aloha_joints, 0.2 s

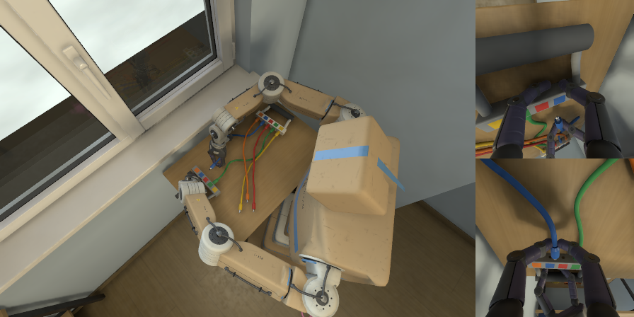R joints 101 11 -106 74 -64 11 2, 492 -95 45, 10 22 -97, -89 45 1, 4, tips 0 -10 145, 0 11 146. L joints 98 -2 -121 54 -38 23 -52, 548 5 20, 18 -41 -89, 81 -45 37, 12, tips 0 15 146, 0 -14 146. Torso joints 393. Base. Camera 241 261 1061, 15 -37 -92, -95 -32 -2
[1.707, -0.034, -2.115, 0.936, -0.656, 0.393, -0.914, 0.10, 0.000, 0.015, 0.146, 0.000, -0.014, 0.146, 1.765, 0.196, -1.852, 1.285, -1.112, 0.199, 0.037, 0.03, 0.000, -0.010, 0.145, 0.000, 0.011, 0.146, 0.393, 0.000, 0.000, 0.000]

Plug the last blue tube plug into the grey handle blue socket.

[1.707, -0.034, -2.115, 0.936, -0.656, 0.393, -0.914, 0.10, 0.000, 0.015, 0.146, 0.000, -0.014, 0.147, 1.726, 0.156, -1.874, 1.210, -1.090, 0.185, 0.034, 0.00, 0.000, 0.010, 0.135, 0.000, -0.019, 0.129, 0.393, 0.000, 0.000, 0.000]
